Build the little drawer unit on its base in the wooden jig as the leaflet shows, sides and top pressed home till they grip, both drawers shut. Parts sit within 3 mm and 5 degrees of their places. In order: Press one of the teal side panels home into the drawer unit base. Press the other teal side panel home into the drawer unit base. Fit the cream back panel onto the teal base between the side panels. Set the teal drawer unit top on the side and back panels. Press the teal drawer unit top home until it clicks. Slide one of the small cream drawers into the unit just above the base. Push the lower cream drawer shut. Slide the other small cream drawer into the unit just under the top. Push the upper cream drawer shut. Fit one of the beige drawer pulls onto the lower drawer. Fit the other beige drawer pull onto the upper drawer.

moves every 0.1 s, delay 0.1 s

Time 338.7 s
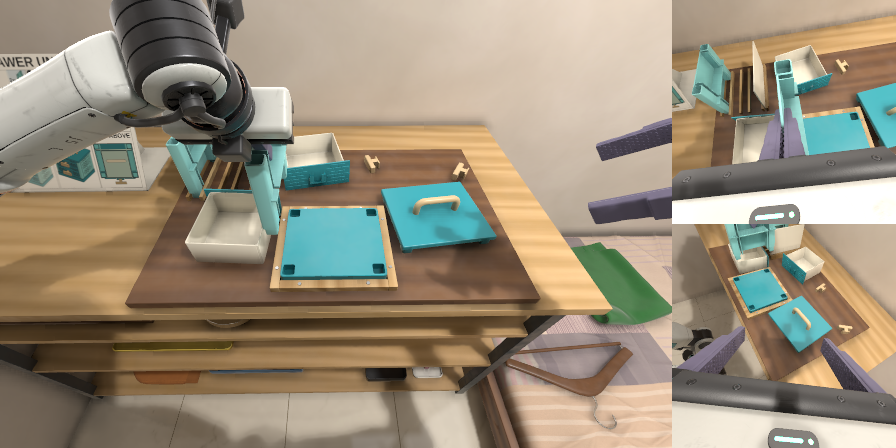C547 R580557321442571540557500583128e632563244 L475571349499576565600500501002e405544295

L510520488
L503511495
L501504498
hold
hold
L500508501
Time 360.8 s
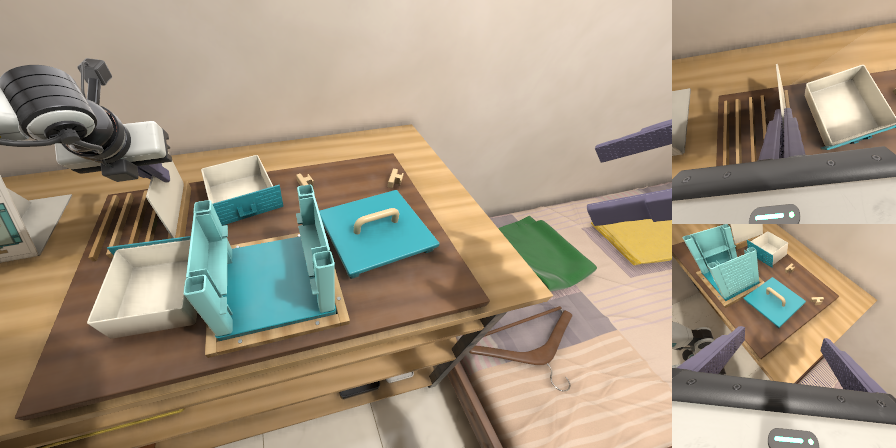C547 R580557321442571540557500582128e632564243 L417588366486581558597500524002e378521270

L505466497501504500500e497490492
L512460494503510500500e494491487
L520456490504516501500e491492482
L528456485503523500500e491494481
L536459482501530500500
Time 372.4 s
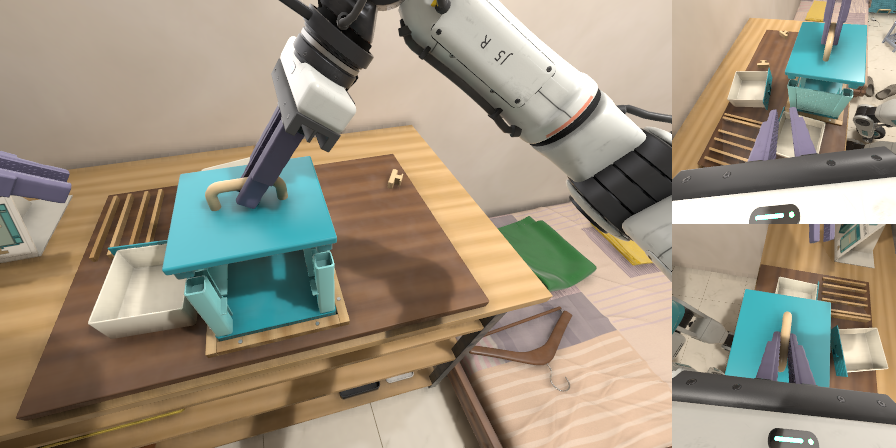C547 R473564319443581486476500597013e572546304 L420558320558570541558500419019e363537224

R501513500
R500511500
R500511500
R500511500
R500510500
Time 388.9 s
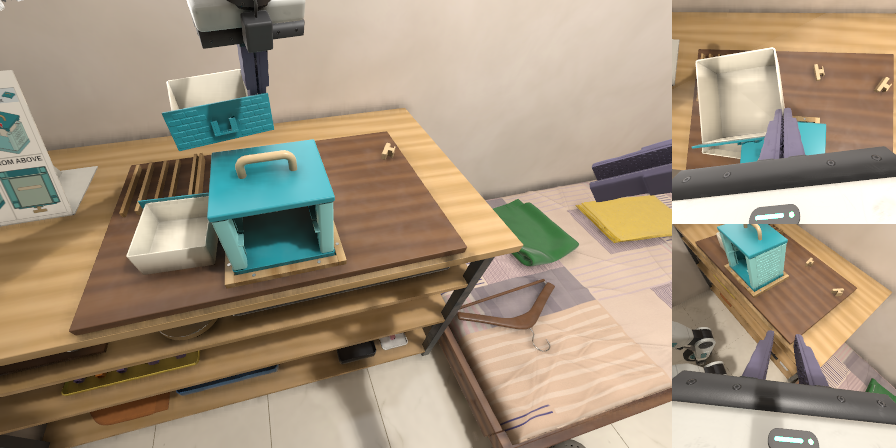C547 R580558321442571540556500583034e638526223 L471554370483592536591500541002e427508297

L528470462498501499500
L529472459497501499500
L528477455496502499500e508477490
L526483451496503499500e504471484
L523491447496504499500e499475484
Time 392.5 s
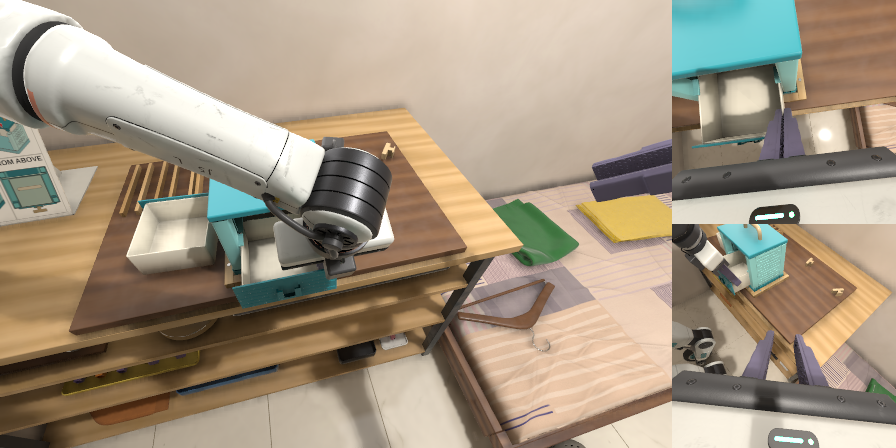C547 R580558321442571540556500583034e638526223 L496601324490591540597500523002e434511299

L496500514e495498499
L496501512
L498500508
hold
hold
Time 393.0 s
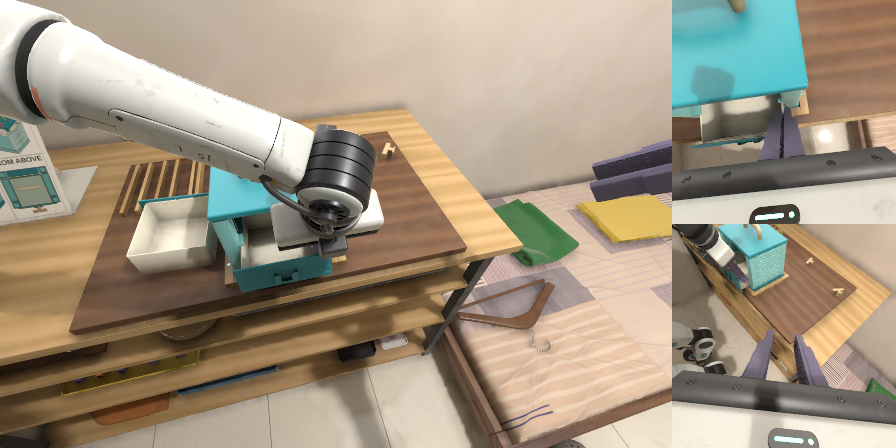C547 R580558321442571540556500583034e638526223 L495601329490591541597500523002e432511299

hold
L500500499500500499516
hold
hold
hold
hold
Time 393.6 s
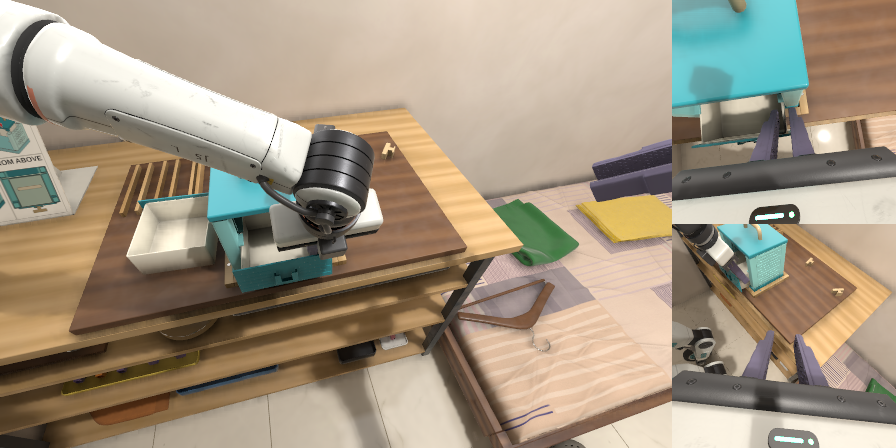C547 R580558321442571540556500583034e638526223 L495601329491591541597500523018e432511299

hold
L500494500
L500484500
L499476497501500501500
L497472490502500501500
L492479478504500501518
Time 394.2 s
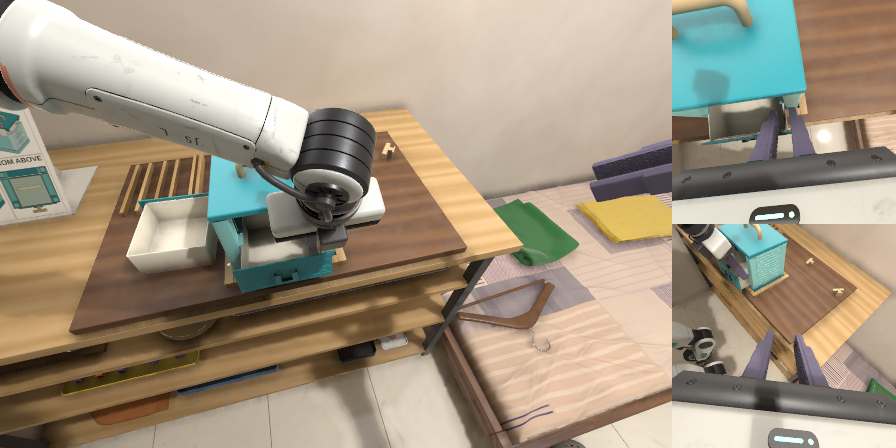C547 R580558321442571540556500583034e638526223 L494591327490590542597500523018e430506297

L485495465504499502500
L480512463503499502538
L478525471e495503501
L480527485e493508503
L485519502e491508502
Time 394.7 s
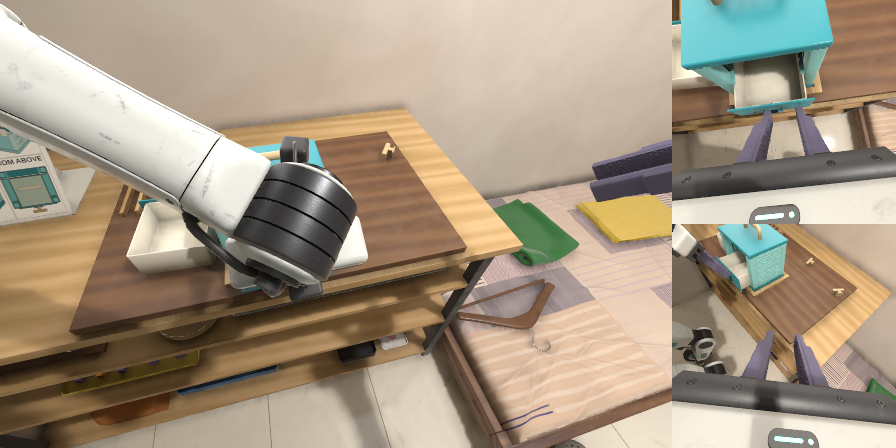C547 R580558321442571540556500583034e638526223 L485597312488588547597500524056e427505296

L489510515
L492504521
L494501522
L495500522
L496500518500500499500
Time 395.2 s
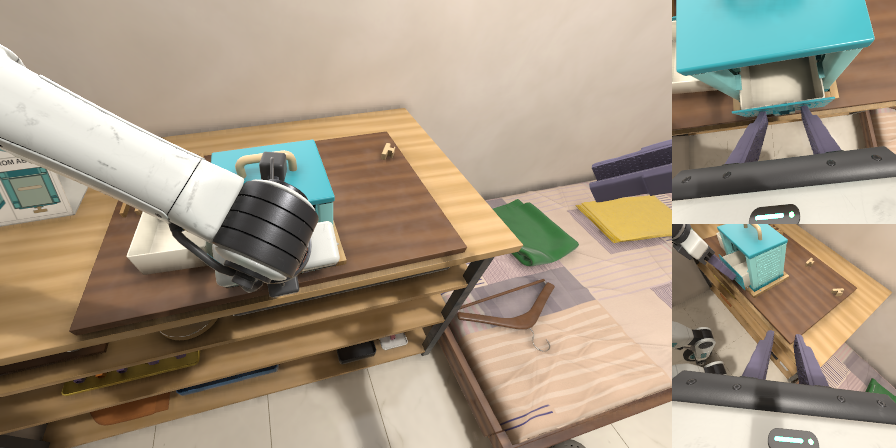C547 R580558321442571540556500583034e638526223 L480601321488588546597501524056e421508296

L497500512
L498500507
hold
hold
hold
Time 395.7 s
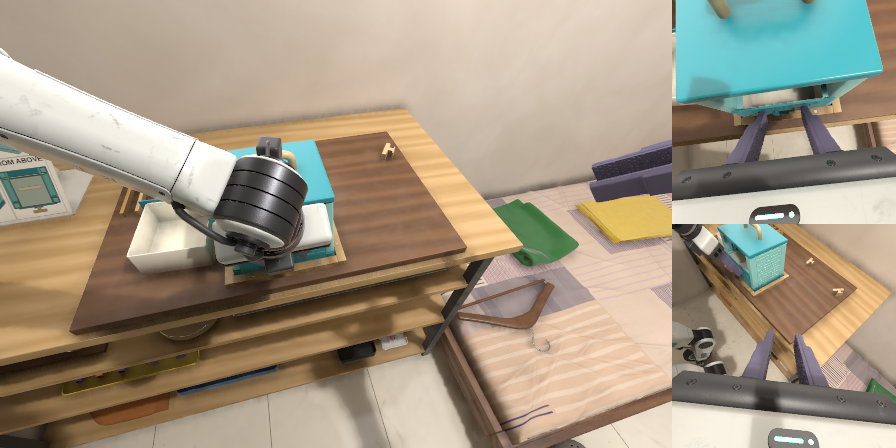C547 R580558321442571540556500583034e638526223 L479601326489588546597500524056e419508295

L501496490500499500500
L499490479499497500500
L486484472498490500500e495485492
L472479469497482499500e485482486
L462476468497476498500e475484482
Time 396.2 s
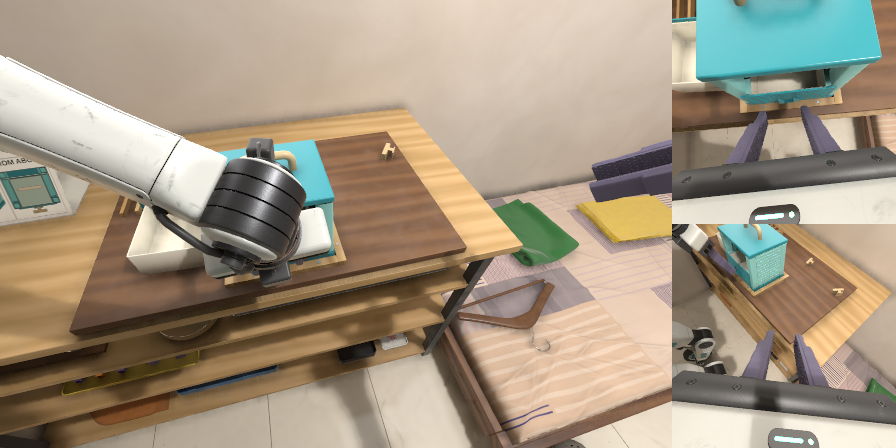C547 R580558321442571540556500583034e638526223 L475595316484589543594500534056e416503292

L455474472496473499496e468487478
L450476488497471499500e465491475
L448479506499470500489
L450484523500472502500
L454489535500476503482
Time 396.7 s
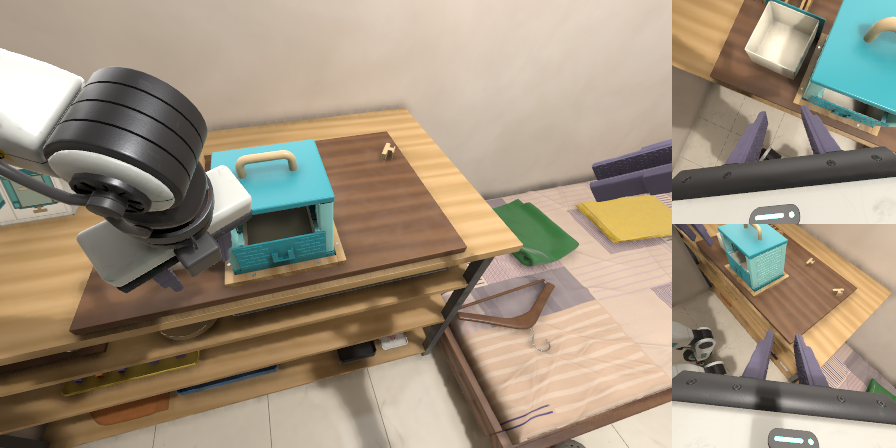C547 R580558321442571540556500583034e638526223 L449582310469591527564499577050e398500280

L457492541501477503500
L459495542501477503496
L461499544501478502500
L463505545501478501500e510508513
L467511546501478501500
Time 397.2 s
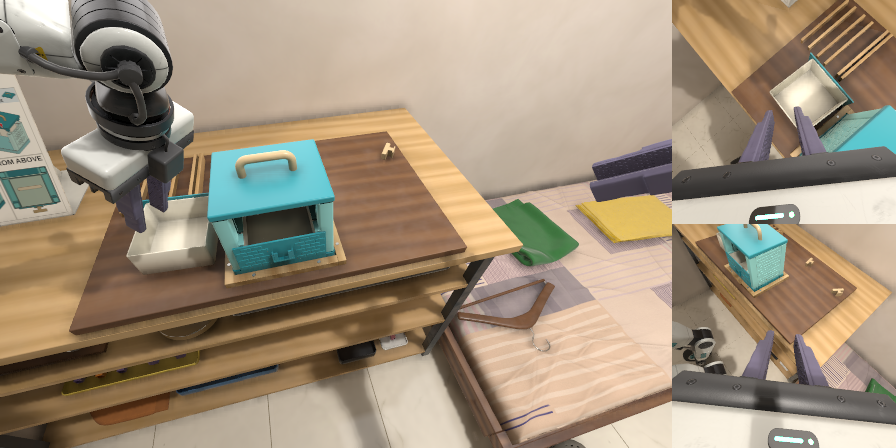C547 R580558321442571540557500582034e638526223 L427580333457590511525501597034e398504282

L472516547501478500500
L477520545501480498500
L481522541501482498500
L487518531502487499500
L492513521502492499500
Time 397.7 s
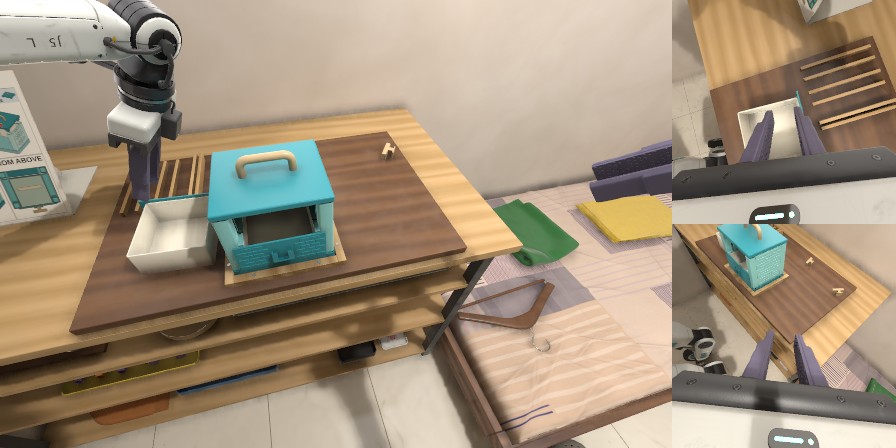C547 R580558321442571540557500582034e638526223 L414590356459591493487502599034e410516295

L496507511
hold
hold
hold
hold
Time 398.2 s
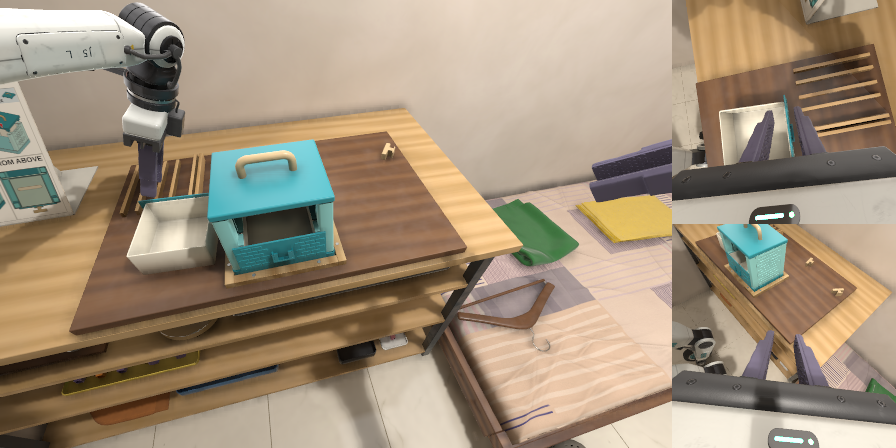C547 R580558321442571540556500583034e638526223 L412592360460591493483500598034e412518296

hold
L500500501
hold
L500500501
hold
hold
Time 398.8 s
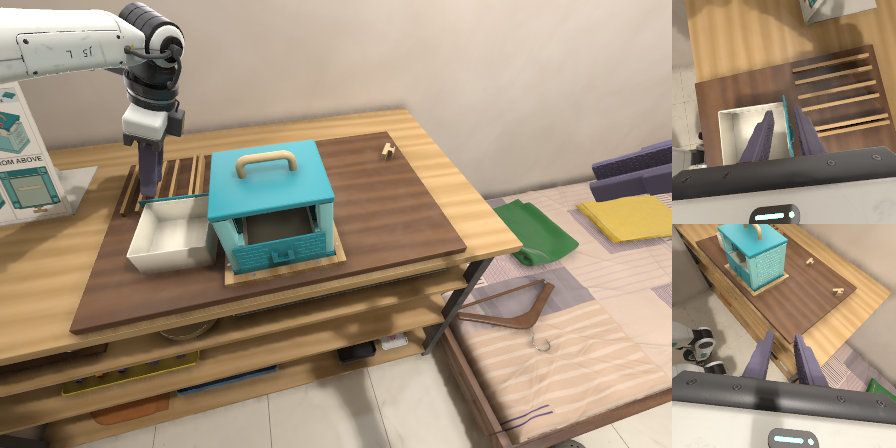C547 R580558321442571540556500583034e638526223 L412592361460591493483500598034e412518296

hold
L500509500
L500518500500500500492
L500525500
L500527500500499500488
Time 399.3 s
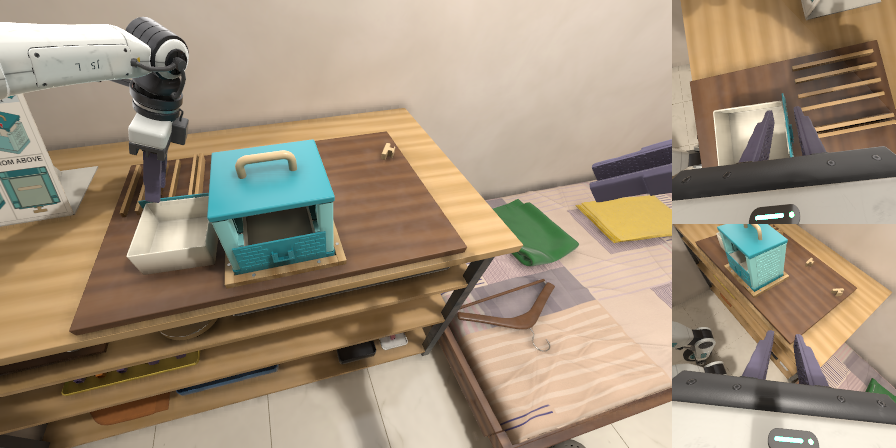C547 R580558321442571540556500583034e638526223 L412599360460591493483500598034e412521297

L500524500
L500518500
L500509500
L500503500
hold
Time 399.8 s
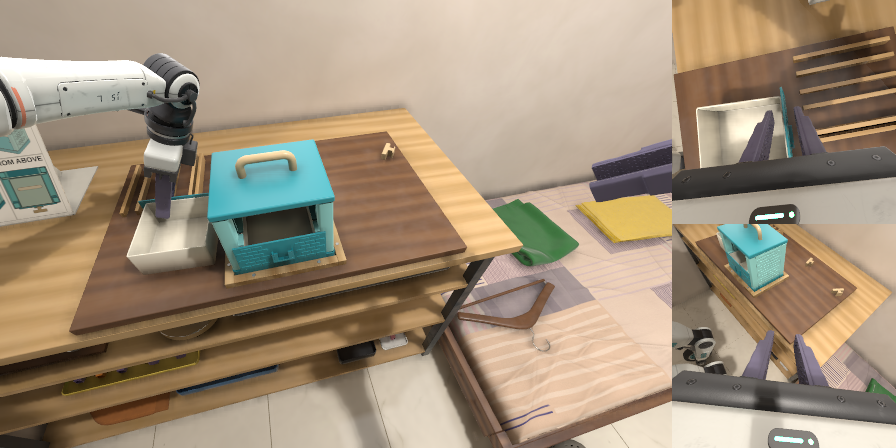C547 R580558321442571540556500583034e638526223 L412607360460591492482500598024e413526298

L500500500500500500476
hold
hold
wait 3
L500489499500501500500
L501479496500504500500
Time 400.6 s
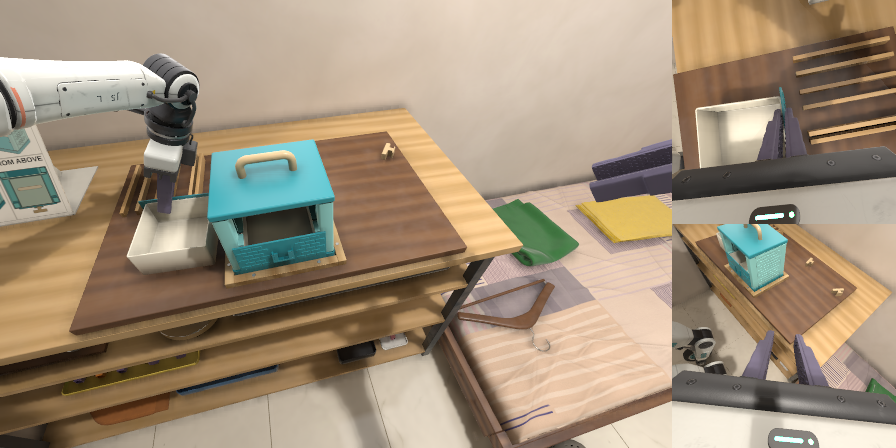C547 R580558321442571540556500583034e638526223 L412606360460591493482500598005e412525298

L504476486500511500500
L506477475500519501500
L509478467499525501500e468472473
L511479462499528501500e468475470
L513479459499531501500e467481466
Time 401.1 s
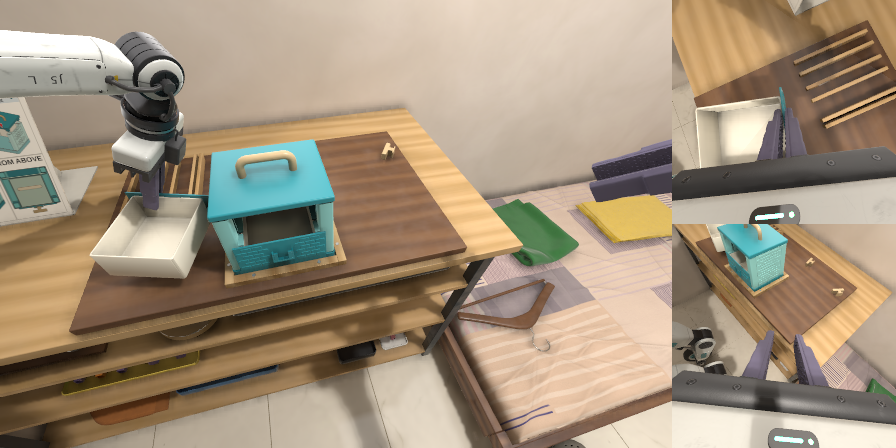C547 R580558321442571540556500583034e638526223 L416594349458591508516499599005e397511285

L515477456498534500500e467486463
L519476455498536500500e469490462
L524476455498537499500e472496463
L530477456496537498500e478498467
L534478458495537498500e483499472
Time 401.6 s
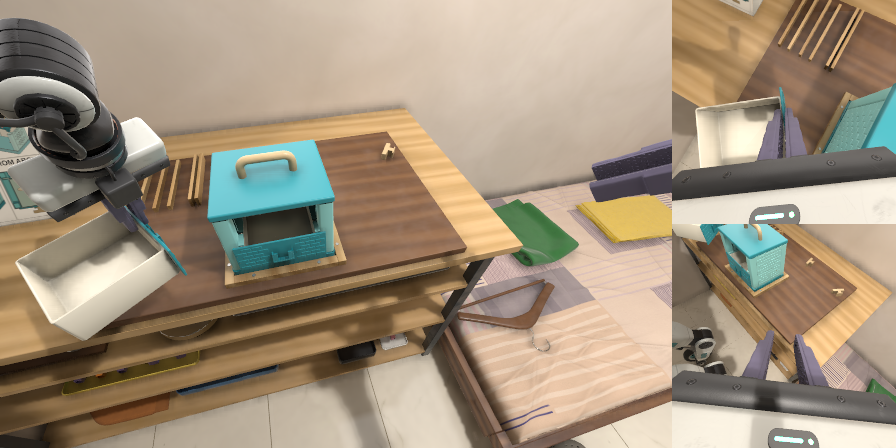C547 R580558321442571540556500583034e638526223 L427581324472591532574499567005e380506265

L539479461493537498500e489498481
L544480462492537497500e498495490
L547481464490537498500e505489499
L549482466489537499500e512485508
L551484468490537500500e519483516
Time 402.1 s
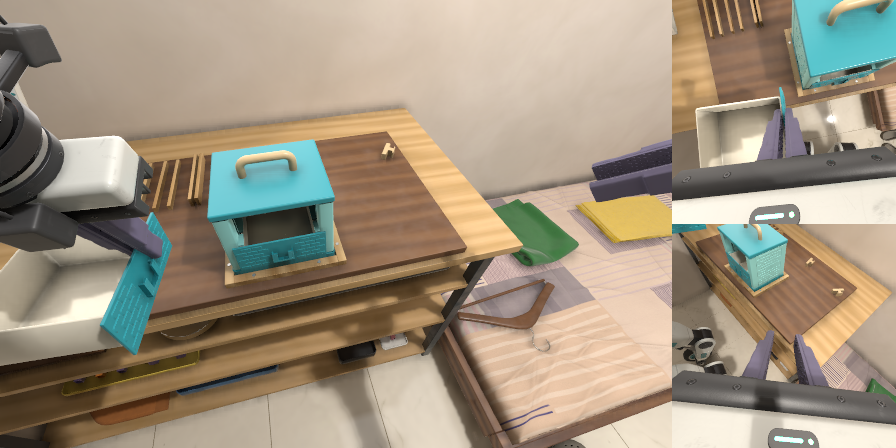C547 R580558321442571540556500583034e638526223 L450570303498596530600501502005e380502261

L551487470492538501500e525483522
L552495476495540500500e526488525
L552506484499542498500e525496527
L550517493503542495500
L548525501506541491500
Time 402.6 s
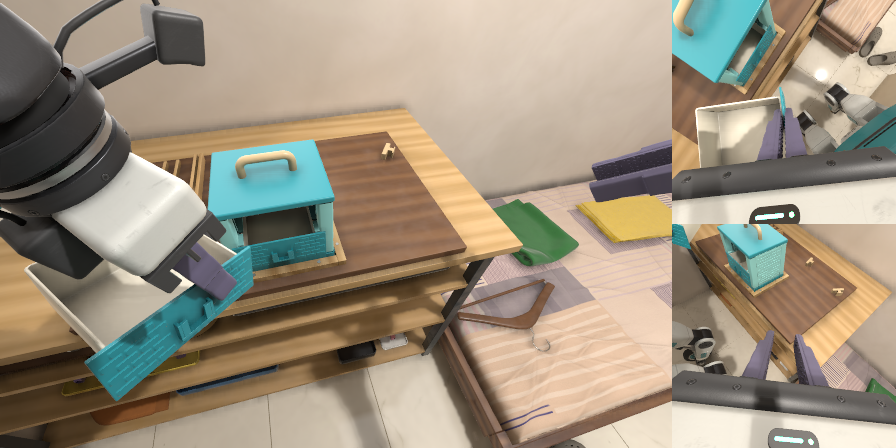C547 R580558321442571540556500583034e638526223 L477568290515597517574501433005e393498274

L543527505506537489500
L536526506505531489500
L525522508504522492500
L512518511502512495500e499517507
L504512510
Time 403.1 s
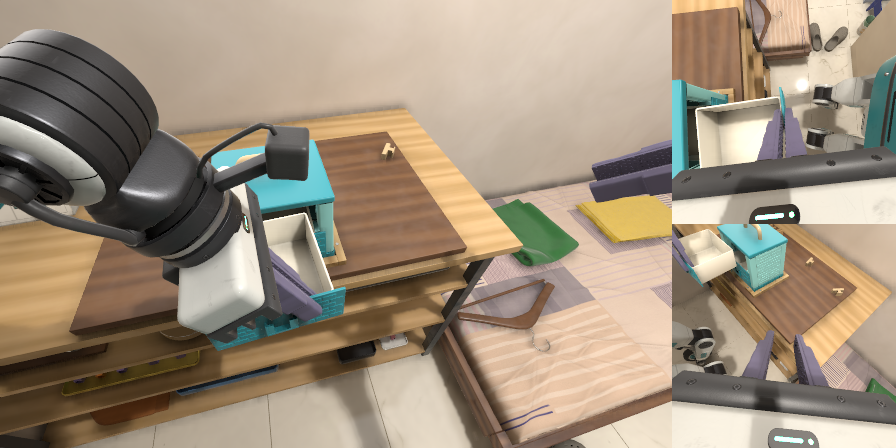C547 R580558321442571540556500583034e638526223 L495582292539592510526500403005e395511284

L501505505500501499500
L500501501
hold
hold
L499499504501500501500
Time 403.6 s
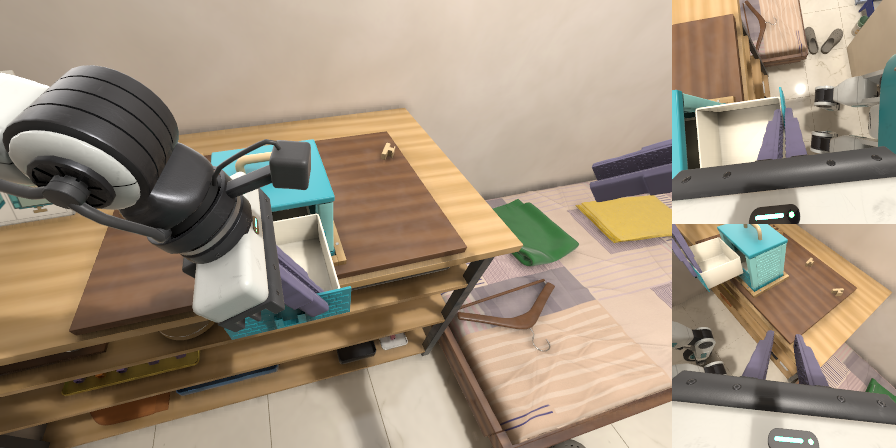C547 R580558321442571540556500583034e638526223 L496584295540591509523500403005e394513284

L497499511
L496499517500500501500
L494500522500500501500
L494500526
L493500527
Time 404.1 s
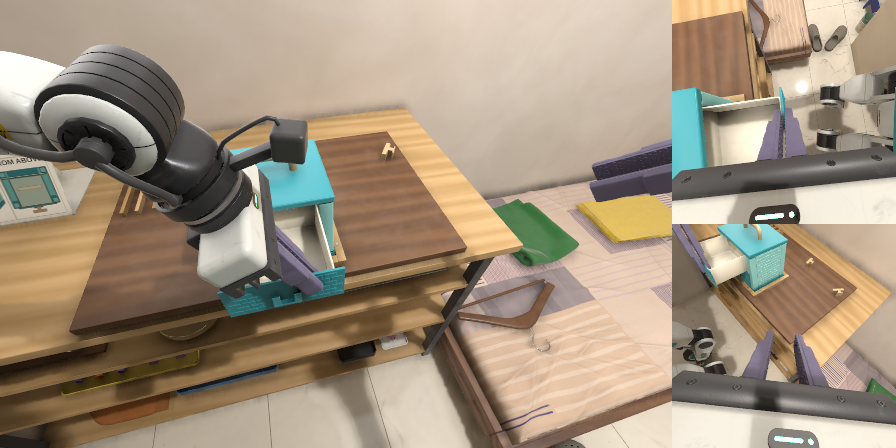C547 R580558321442571540556500583034e638526223 L493584304539592510523500403005e394515284

L493499528
L493499529
L494500525e500501501
L495500521
L496500517
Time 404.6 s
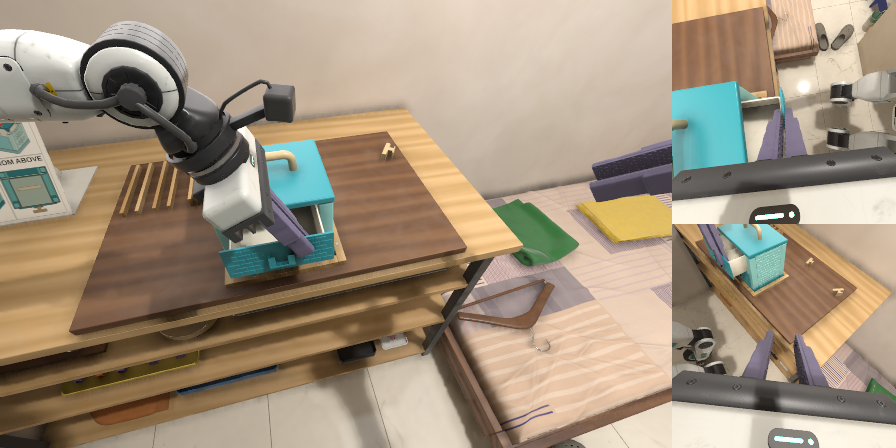C547 R580558321442571540556500583034e638526223 L490584319539592510523500403005e394517285

L496501515
L497501511
hold
hold
hold
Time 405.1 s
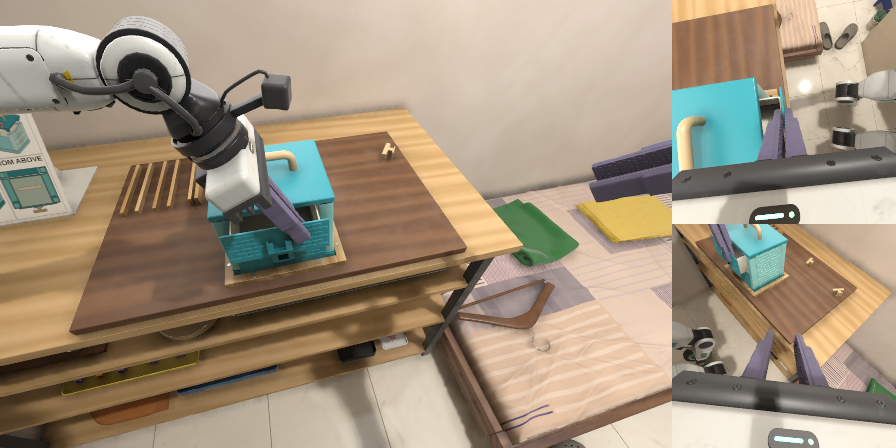C547 R580558321442571540556500583034e638526223 L489585323539592510523501403005e394518286

hold
L500500500500500500513
hold
hold
hold
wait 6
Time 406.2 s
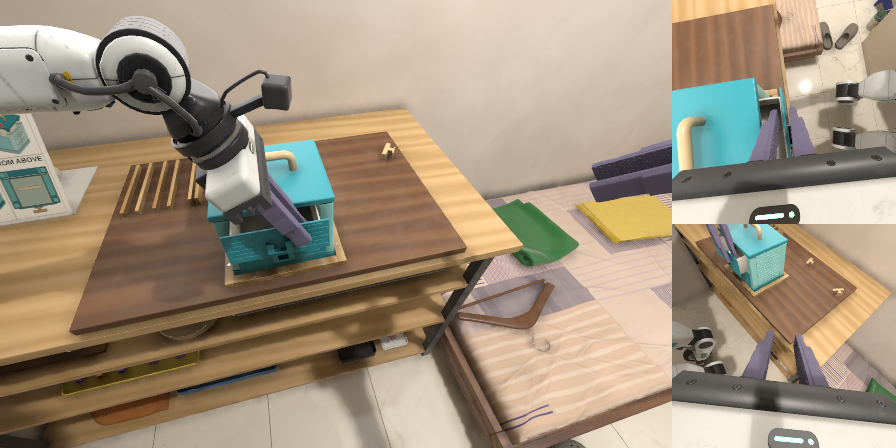C547 R580558321442571540556500583034e638526223 L489585323539592510523501403018e394518286

L500498500
L500489500
L500479499500502500500
L500475496499507502500
L500476492499514505500
L500481485500526508500
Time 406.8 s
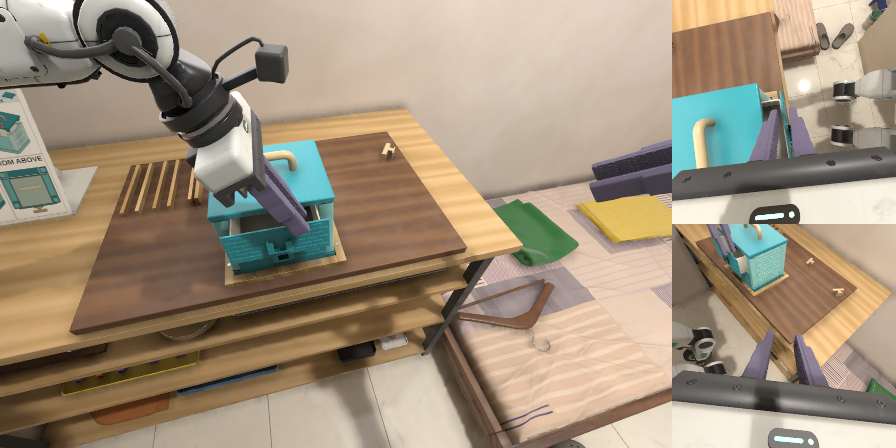C547 R580558321442571540556500583034e638526223 L489575322538592507516501401018e396514286

L499487480500535511504e522489511
L497493479502538514500e525487511
L496498480504538515521e525489510
L494505482507538515500e523492509
L493511485510538515532e520492507
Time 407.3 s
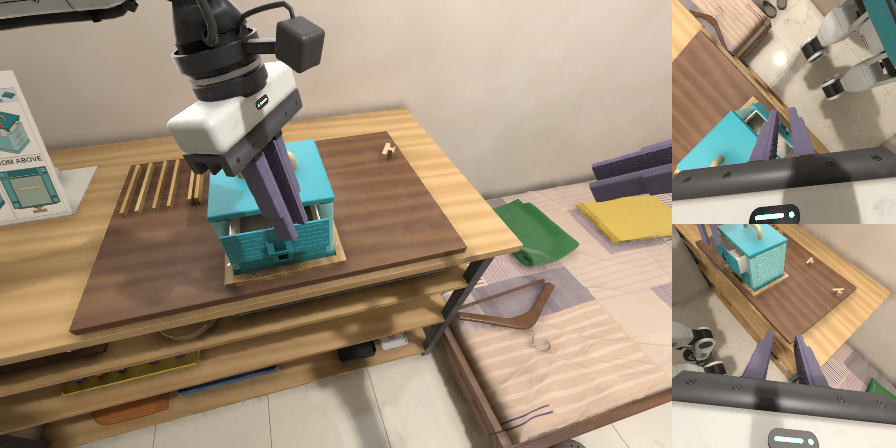C547 R580558321442571540556500583034e638526223 L487571312513599493450501413035e409509292

L493516489513536514500e517492504
L492518495516534514500
L492518506521530514500
L492517514524525512500
L493514516521519508500
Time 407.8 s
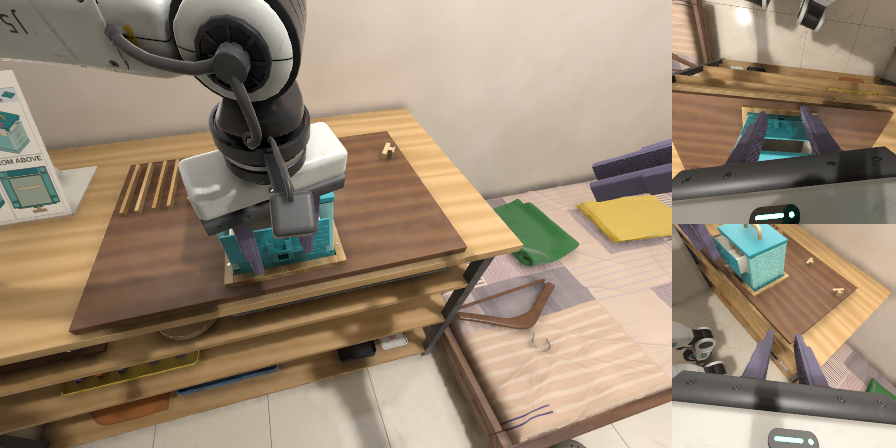C547 R580558321442571540556500583034e638526223 L482581311489594531406500466056e416505293

L494510517515512505500
L495506519508506502500
L495504521
L495502521
L496501518
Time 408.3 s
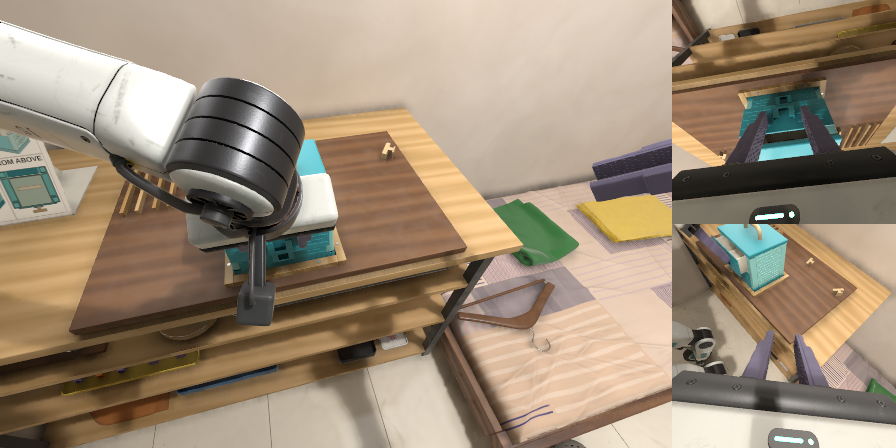C547 R580558321442571540556500583034e638526223 L480584320489588546403500477056e414506293

L497500513
L498500509
L499500505
hold
hold
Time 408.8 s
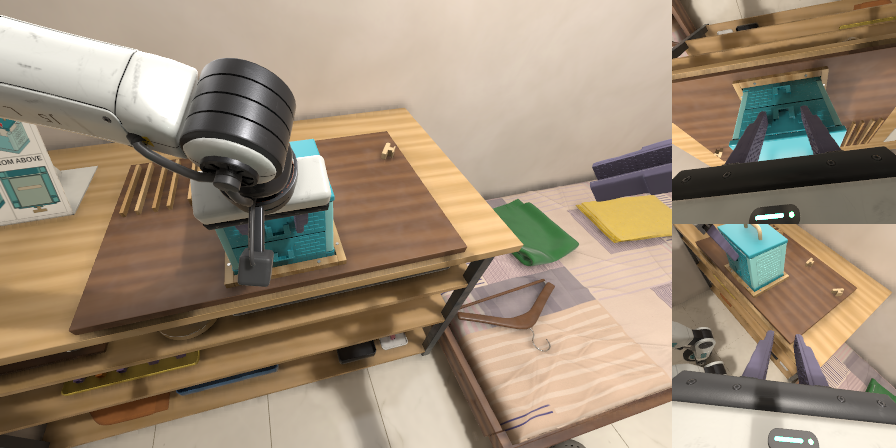C547 R580558321442571540556500583034e638526223 L479584326489589545403500477056e413507293

L500499499
L503496491498500499500
L506492482495499499500e503492498
L512487476486497496500e503492498
L517483476475494493503e501500501
L517477486469488490500
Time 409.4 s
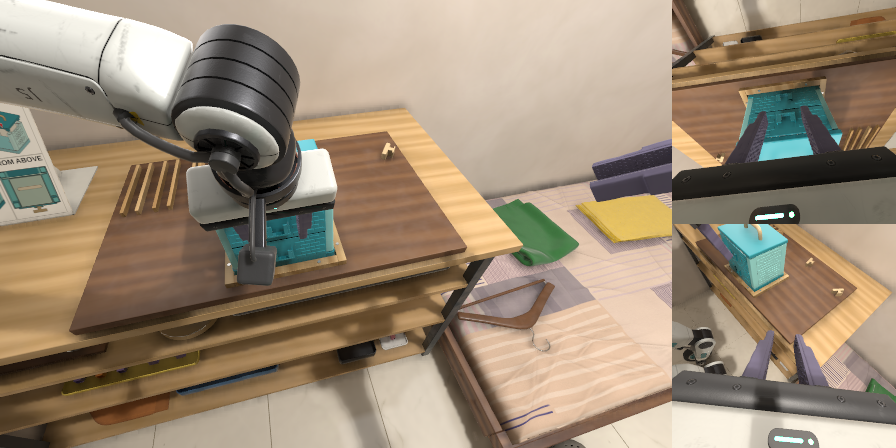C547 R580558321442571540556500583034e638526223 L483580318492595531404501473056e414506293

L513471500470481488513
L504469520478474489500
L496470538487469492512
L493472547492467493500
L493476550493466492508
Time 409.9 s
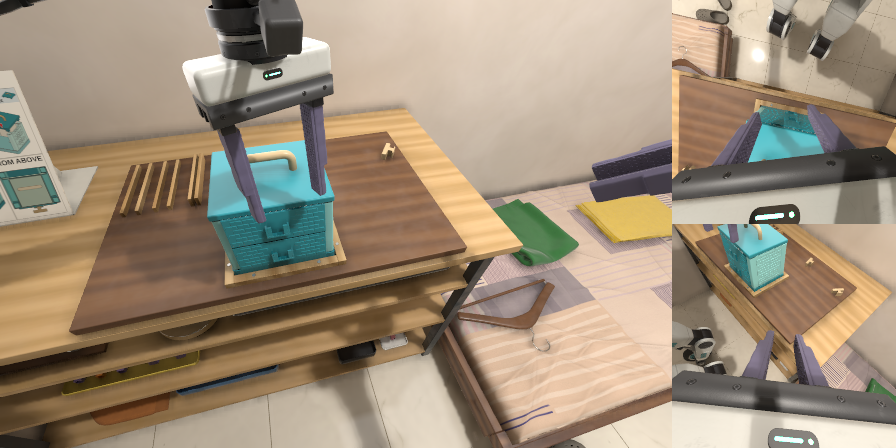C547 R580558321442571540557500582034e638526223 L486563327510599490426500433078e417508295

L493483553494465491500
L494490557495464490500
L496499558497464488500
L497507559499464487500
L498515560501465487500
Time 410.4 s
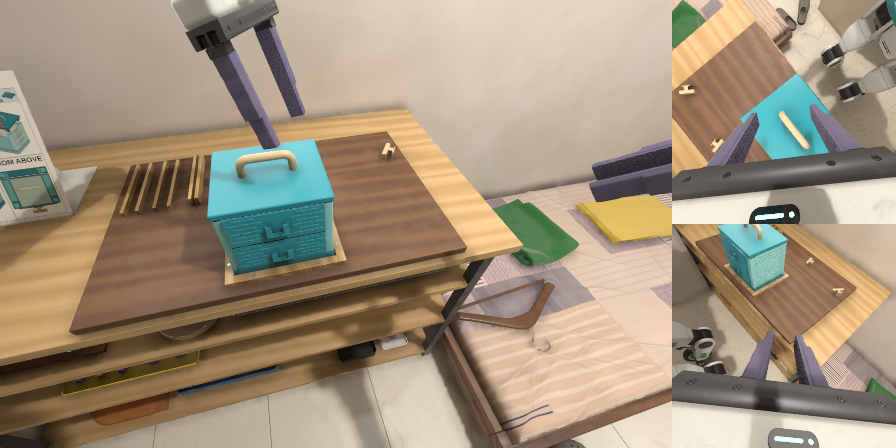C547 R580558321442571540557500582034e638526223 L483557357536593493484499401086e422514298

L499520558502467487500e498516504
L499520552503471488500
L498517544504475491500
L498512533504481494500
L498508522504488496500
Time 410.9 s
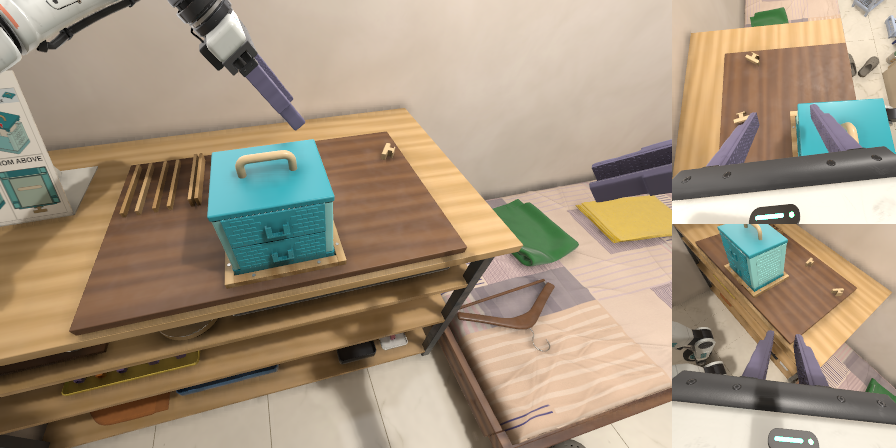C547 R580558321442571540556500583034e638526223 L482567384552583520538499407086e422522300

L499505512503494498500
L500502504501498499500
hold
hold
hold
hold
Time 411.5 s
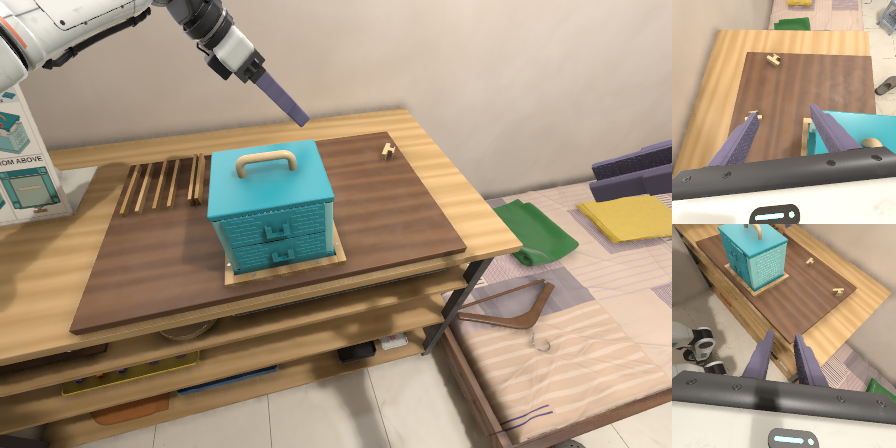C547 R580558321442571540556500583034e638526223 L482568389553581527545500411086e421523300

hold
L500500499
hold
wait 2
B505500500
B517500500
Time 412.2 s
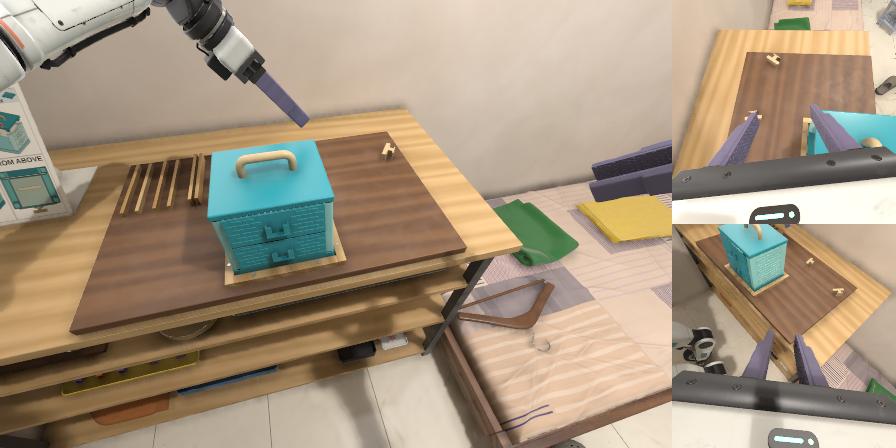C547 R580558321442571540556500583034e638526224 L482568388553581527545500411086e421523301

B532500500
B544500500
B549500499
B548500499
B539500500
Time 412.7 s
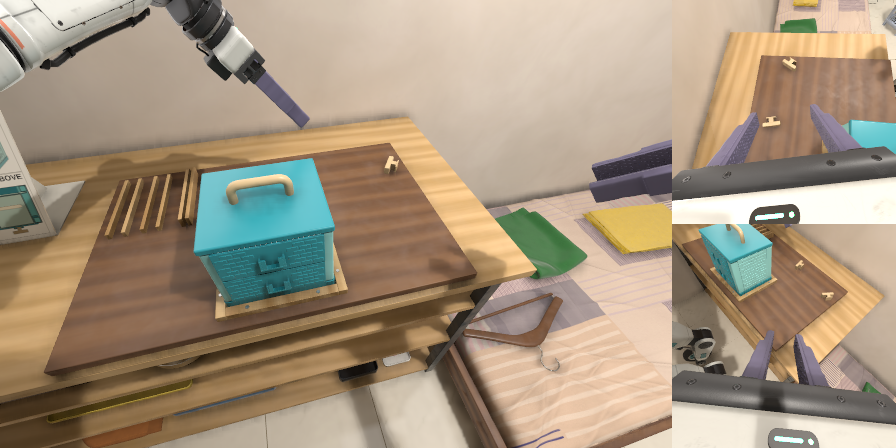C547 R580558321442571540556500583034e638526225 L482568388553581527545500411086e421523303

B525500500
B509500500
hold
hold
hold
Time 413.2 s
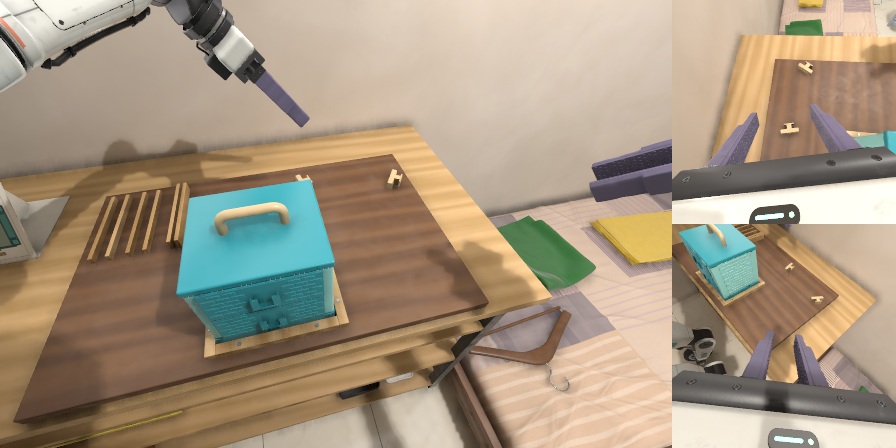C547 R580558321442571540556500583034e638526223 L482568388553581527545500411086e421523300

L500501501
hold
hold
hold
L500510500
L500522500
